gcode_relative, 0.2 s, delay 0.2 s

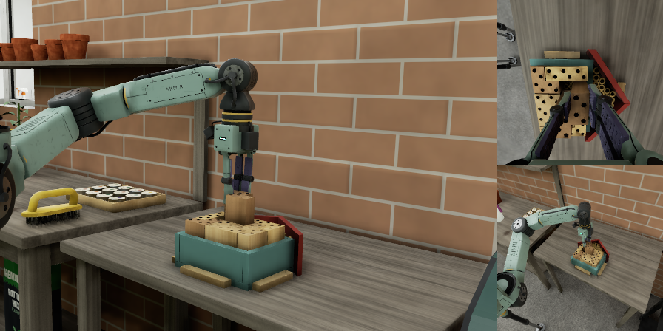R 718 -80 142, 0 0 -100, 99 11 0, 27. Base. Camera -19 -880 360, 69 71 -14, 72 -69 3

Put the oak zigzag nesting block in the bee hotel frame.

G91 G1 X0.2 Y0.0 Z-0.9 A0.0 B0.0 C0.0 S17.7
